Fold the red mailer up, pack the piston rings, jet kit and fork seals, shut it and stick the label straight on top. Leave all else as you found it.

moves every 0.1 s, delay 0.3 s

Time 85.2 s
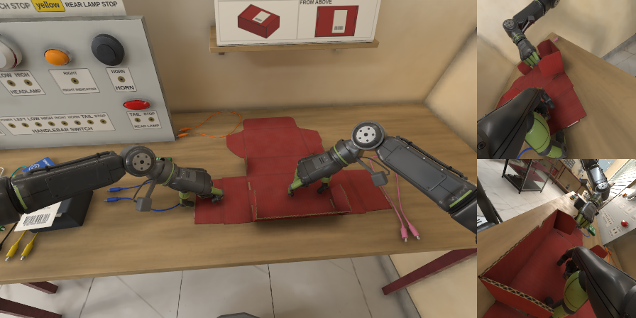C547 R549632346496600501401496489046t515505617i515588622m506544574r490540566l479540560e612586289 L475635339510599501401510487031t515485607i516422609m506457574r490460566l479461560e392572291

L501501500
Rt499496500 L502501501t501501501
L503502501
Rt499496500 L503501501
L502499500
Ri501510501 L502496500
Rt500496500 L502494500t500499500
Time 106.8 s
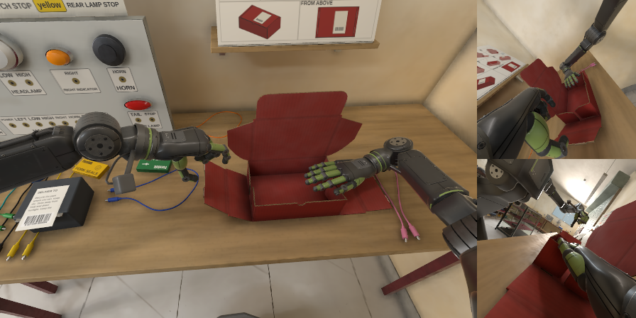C547 R568635345450583477417446484027t552605574i526641601m505653601r482645598l460623585e605592294 L484595337534593514414536465042t515492618i515414619m506456574r490460566l478461560e383559284

Rt500496506 L502501502
hold
Rt499496506
Rl500500501
Rt499497506
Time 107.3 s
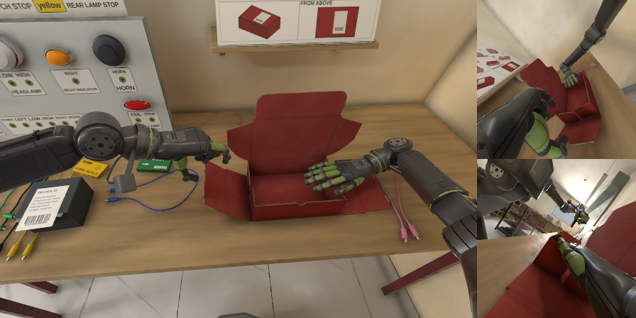C547 R568635345450584477417446484027t552605574i526640601m505653601r482645598l460622586e605592294 L484595337534593513413536465042t515492618i515414619m506456574r490460566l478461560e383559285

Rt499497506i500499500 L504500503499502501500t500499497i500502497
Rt498497506i501503496l499499501 L517503508498506505500t500495500i500505500m500500499
Rt498497506 L531506513497510510500t500499498i500501498m499500500
L537507515497512512500
L537507516498513512500m500500501e544492536
L535512516499511512500e547493532
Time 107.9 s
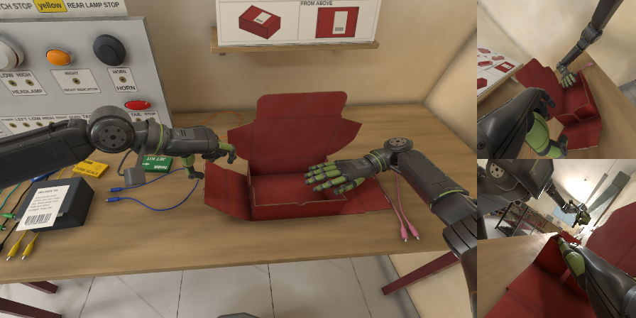C547 R568635345450584478417446484026t551605574i526639602m505653601r482645598l460623585e605592294 L489597339530595510410531470038t515489616i515417618m506456574r490460566l478461560e387559289

Ri500499500 L534518518500508512500t500496495i500505493e548497527
Rt499496506i500503496l499498502 L531524520502506511500t501495493i501505493e547500522
L526526522503504510500t500496498i500503500m500500499e544502517
Rl499498502 L518518525502502507500t500489498i501510499m500500497r500500498l501500498e536505511
Rt500496506l500498502 L510510528499501503500t500497501i501504498m500500499r499500500l501500500e529504507
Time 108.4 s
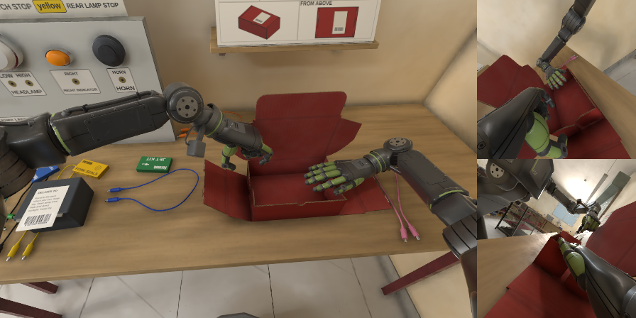C547 R567635345450584477417446484026t551606574i526639602m505653601r482645598l460624584e605592294 L507604347508600503401509489035t515488612i515420612m506456575r490460566l478461560e412557308

Ri500499500 L504504530497500501500t501491498i502510494m500500498r500500498l500499498
Rt499497506i500503497 L499500525497500500500t501492498i501508496m500500498r500500498l500500499
Rt497497506l501498503 L493492506498499497500t500497501i500503501m500500499r500500499
Rt497497506 L486485487499498495500t499508504i498491507m500500501r500500501l500500501
Rt496497506i500500499 L479481473500497493500t499515505i498485508m500500503r500500502l500500502
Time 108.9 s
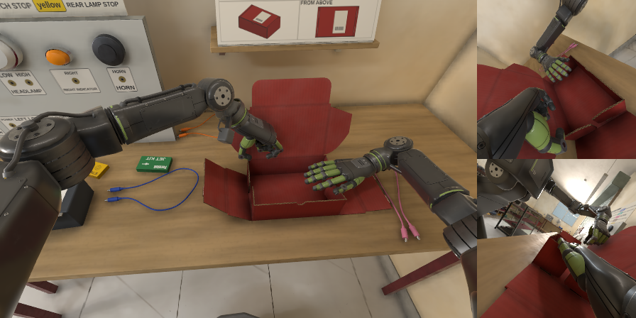C547 R567635345450584478417446484027t552605574i526639602m505653601r482645598l459623585e605591294 L514611361500600502400500492020t516478610i517430608m506456572r490460564l479461558e431558314

Rt496498506i500500499 L476479466500496491500t499513504i499486506r500500502
R500515496i500500499 L473480468500494490500t500508502l500500502
Ri501503496l499498501 L471483472501493490500t499504503i500495503r500500501l500500501e449499474
Rt498496506 L468486479501492489500i500498503e451500470
Rt500495506 L465488486502490487500t500502502e453505465
